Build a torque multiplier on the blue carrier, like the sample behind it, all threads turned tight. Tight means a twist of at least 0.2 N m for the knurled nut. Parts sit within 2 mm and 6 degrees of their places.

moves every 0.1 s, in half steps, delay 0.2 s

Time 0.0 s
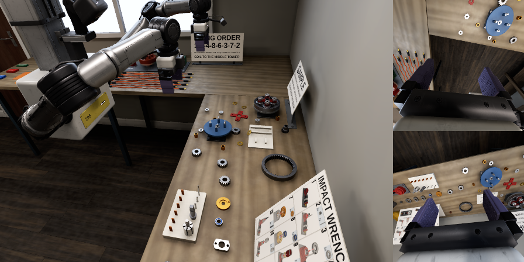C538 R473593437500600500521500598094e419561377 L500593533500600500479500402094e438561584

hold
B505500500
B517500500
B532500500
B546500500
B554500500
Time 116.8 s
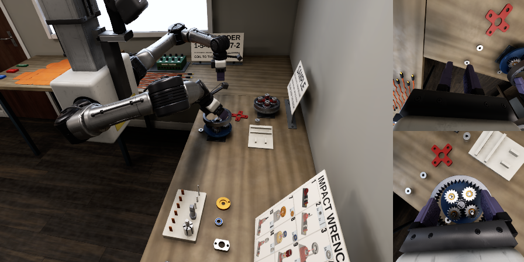C538 R515653481549582531555499416085e476580394 L521640543500600500497500400025e465594602

R501530497e506518499
R501530497e507522500
R500524500e505518501
R500522500e504516500
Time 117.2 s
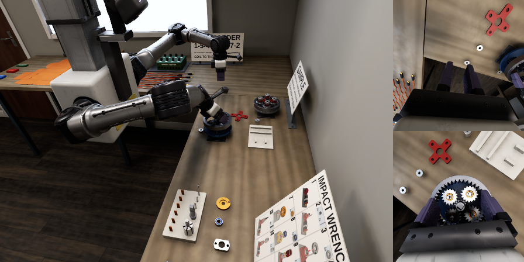C538 R515660480548582532555499417085e477583395 L521640543500600500497500400025e465594602

R499524498e505518501
R499518498e504512502
R500510500
R500504500
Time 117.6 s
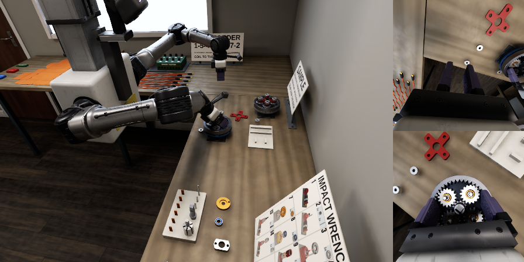C538 R515665480548582531555499417085e479588395 L521640543500600500497500400025e465594602

hold
hold
hold
hold
L500500500
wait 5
R500504500500500500493
hold
hold
R500504500500500500504
hold
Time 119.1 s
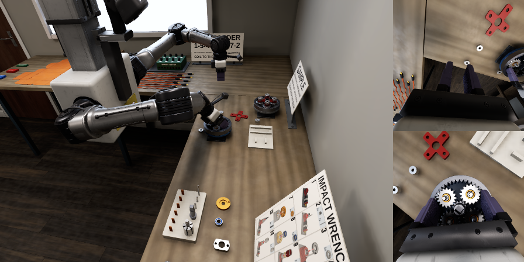C538 R515666480548582532555500417085e479589395 L521640543500600500497500400025e465594602

hold
R500496500 L504504495500502500506
R499484498 L516516484500504500500
R500462496 L530530468500508500500
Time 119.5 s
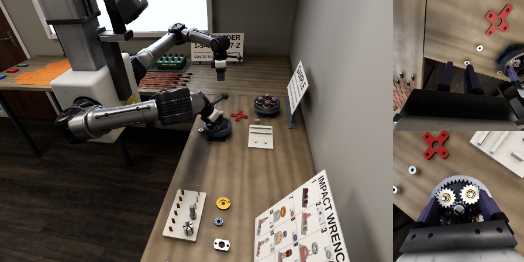C538 R515666480548582532555500417079e479589395 L521640543500600500497500400025e465594602

R497432488499500503500e480442486 L547546451500514500500
R494408478496500505500 L558556437500518500500
R490398468495500508500 L562560432500518500500
R486410453493500511500 L562562432499518498500e569506428
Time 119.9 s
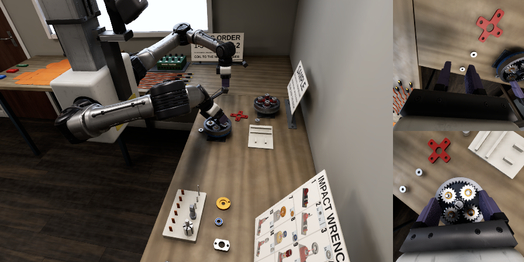C538 R515658479548582532555500417079e477583394 L527646537499600500491500400031e472593597

R475444424488500519500 L562562432499520498500e568510422
R467478398484500524500 L562560432502520499500
R462496383481500527500 L560562433502518499500
R460502379481500527500e459496420 L552558443499516498500
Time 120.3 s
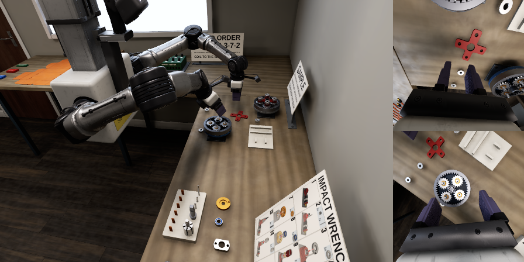C538 R511640466539589525555500417079e469569384 L542661521499600500475500403031e487594581

R459504378481500530500e456498424 L536546462499510498500
R461504377481500530500 L517532482499506498500
R460504375481500530500 L508516493
R462504383481500527500 L502504499500500500500
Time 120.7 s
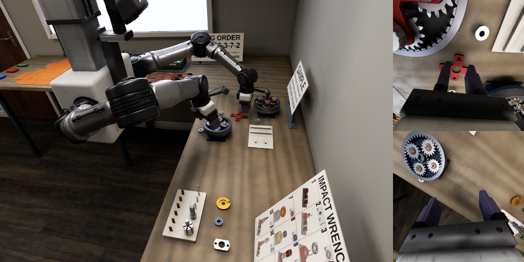C538 R503639444522596515555500417079e460568367 L551671511499600500466500406031e497600567

R468504405483500522500
R480504435489500516500e475500473
R489502467e487496489
Re496498498
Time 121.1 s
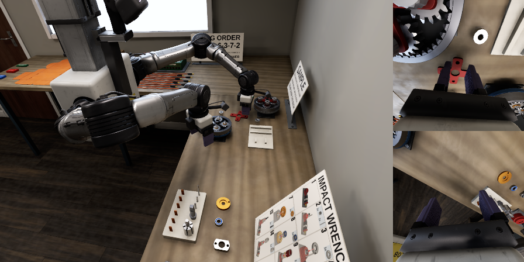C538 R495640418502600502556501417079e451570353 L552673510500600500466500406031e498602566

hold
hold
hold
L500512500
L501524502
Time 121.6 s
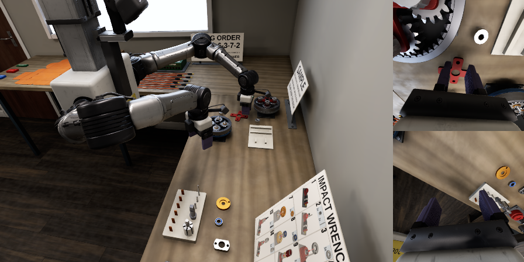C538 R494640416500600501555501417079e449570352 L552673510500600500466500406031e498602566

L500536500
L500538500499502498500
L500528500
L501518502500500500500e501502497
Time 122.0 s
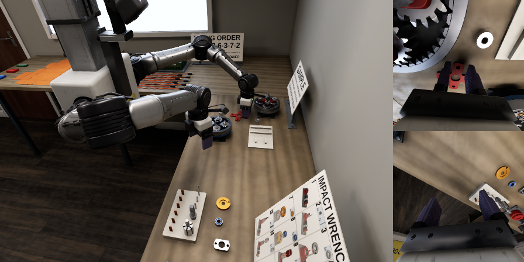C538 R494640416500600501555501417079e449570352 L552679510500600500466500406031e498604565

hold
hold
R500502500
L499500498500500500481
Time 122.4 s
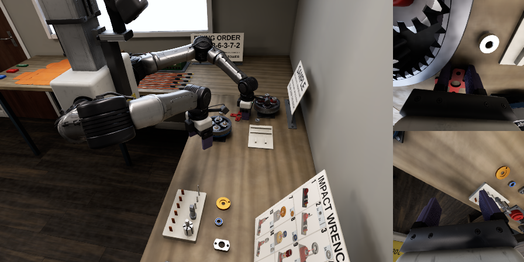C538 R494640416500600501555501417079e449569352 L552682510500600500465500406031e499605564

hold
hold
L500500500
hold
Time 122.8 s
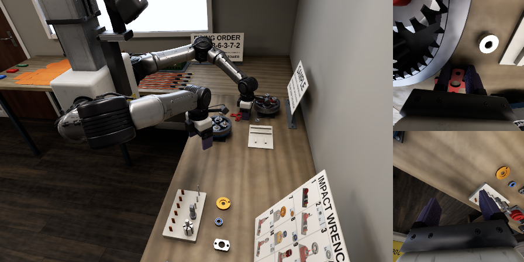C538 R494640416500600501555501417079e449570352 L552682510500600500465500406031e499606564

hold
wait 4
L500486500
L496468498
L486438485500498500500
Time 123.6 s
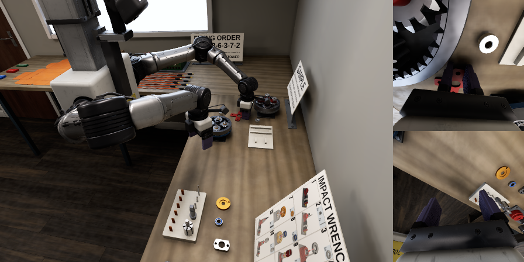C538 R494640416500600501555501417079e449570352 L552682510500600500465500406023e499606564

L475414471500496500500
L465400458500494500500e492440498
L454402446501494502500
L440428431501492502500
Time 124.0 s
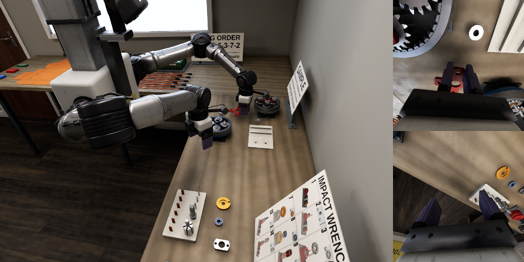C538 R494640416500600501555501417079e449570352 L549670507501600500467500406023e497600566

L427458418500490500500
L417484408500488500500e513476455
L417496408499488503500e515476447
L435504427499492503500
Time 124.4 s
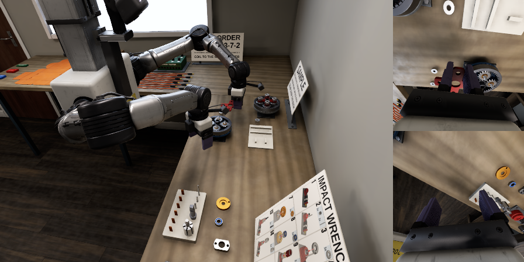C538 R494640416500600501555501417079e449570352 L536655493501600500472500404023e497590562

L459506452500494500500
L479506477
L493504492
hold
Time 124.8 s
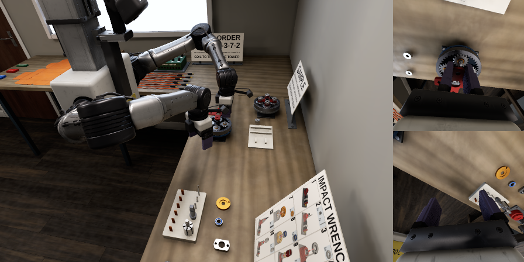C538 R494640416500600501555501417079e449570352 L523655477501600500479500402023e500586553

hold
hold
L500506500
L500512500498500501500
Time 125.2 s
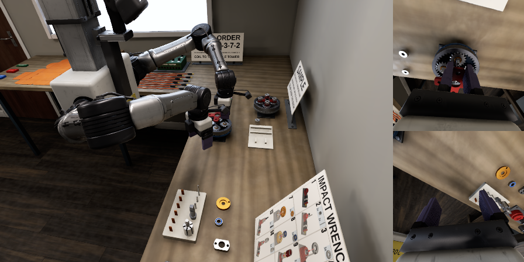C538 R494640416500600501555501417079e449570352 L522656476501600500479500402023e500587552

L500520500
L501524502
L500524500
L500522500
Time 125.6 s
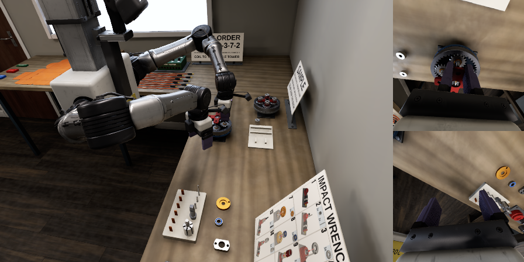C538 R494640416500600501555501417079e449570352 L522659476500600499479500402023e500588552

L500520500
L500520500
L500516500
L500510500
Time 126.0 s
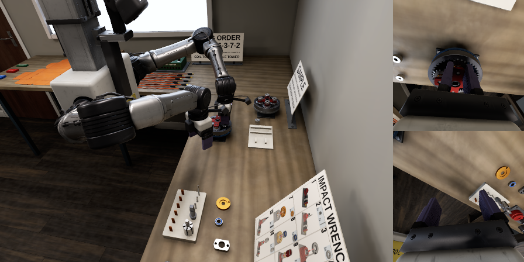C538 R494640416500600501555501417079e449570352 L522664476500600499479500402023e501591552

hold
hold
L500502500500500500510
L500502500500500500504
hold
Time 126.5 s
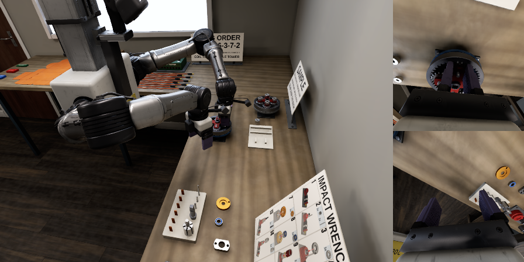C538 R494640416500600501555501417079e449570352 L522666476500600500479500402023e502592551

hold
L498494501
L498484501
L484470505499500498500e492478510
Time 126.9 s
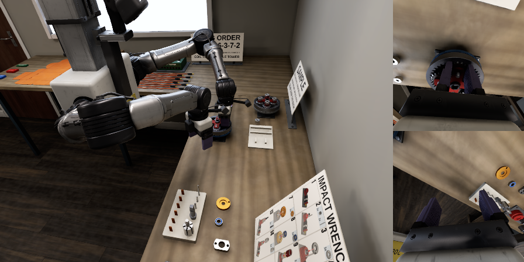C538 R494640416500600501555501417079e449570352 L522666476500600500479500402027e502593551

L461462509499500494500e485464521
L434464514498500489505e480462528
L413474518497500488500e479468531
L403490521496500486500e481474530
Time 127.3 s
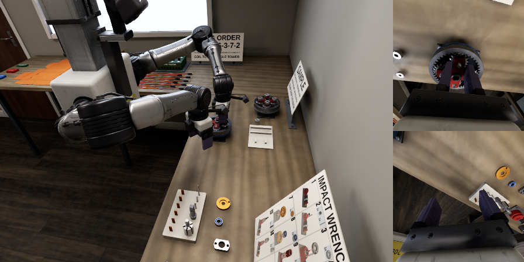C538 R494640416500600501555501417079e449570352 L518660477502600499479500402027e500588554

L403504521496500486500
L419528516498500489500
L443558511499500494500
L470568504500500496500
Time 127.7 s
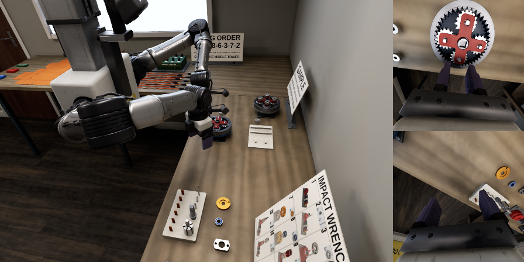C538 R494640416500600501555501417079e449570352 L498658482513599497479499402032e496583559

L488556503
L497534502
L500516500
hold
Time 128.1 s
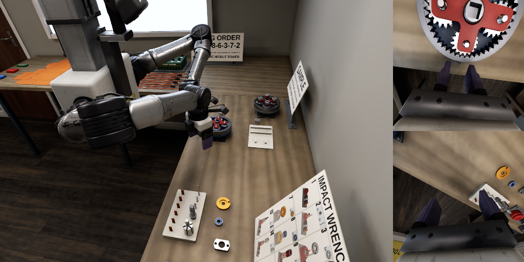C538 R494640416500600501555501417079e449570352 L490670483517598496479500402032e499590557

L500500500
hold
L501506502
L503516501
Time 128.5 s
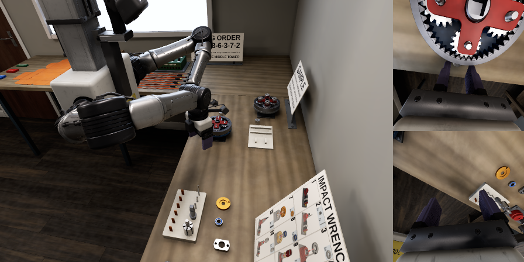C538 R494640416500600501555501417079e449570352 L490672483517599496479500402032e500591557

L504528500
L506536499499502498500e508518493
L506532499
L504522500500500500500
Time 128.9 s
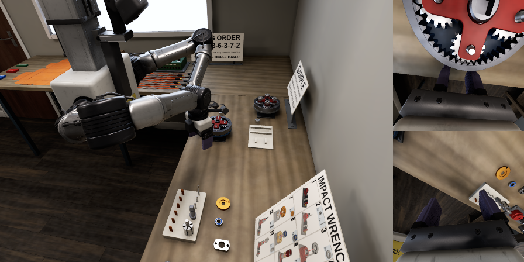C538 R494640416500600501555501417079e449570352 L491676483517599496479500402032e500594557

L502512499
hold
hold
L501500502500500500481
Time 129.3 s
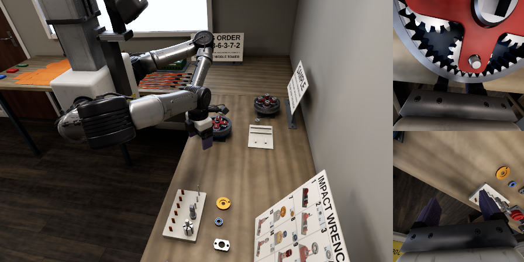C538 R494640416500600501555501417079e449570352 L492680483517598496479500402032e501596555

hold
L500500500
hold
hold
hold
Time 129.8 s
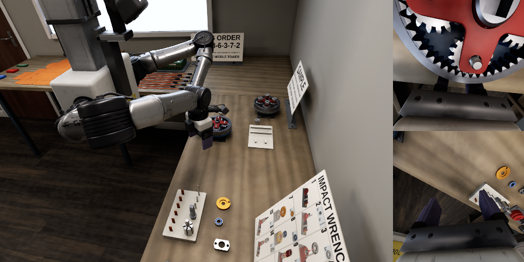C538 R494640416500600501555501417079e449570352 L492680483517598496479499402031e501597555

hold
hold
L498488501
L496474500
L494456501
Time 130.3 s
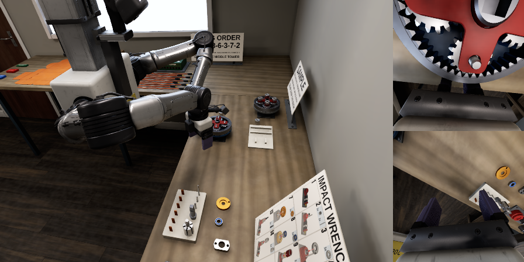C538 R494640416500600501555501417079e449570352 L492680483517598496479499402024e501597555

L494440501500498500500
L498418501500494500500e479442512
L504404500500490500500e474432515
L514410496501478502500
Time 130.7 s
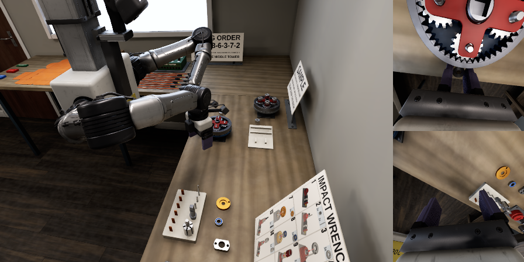C538 R494640416500600501555501417079e449570352 L491671483517598496479499402024e499591557

L525430494501462502500
L536460490501440502500
L547488488500424500500e506488471
L547506488500424500500e510494466
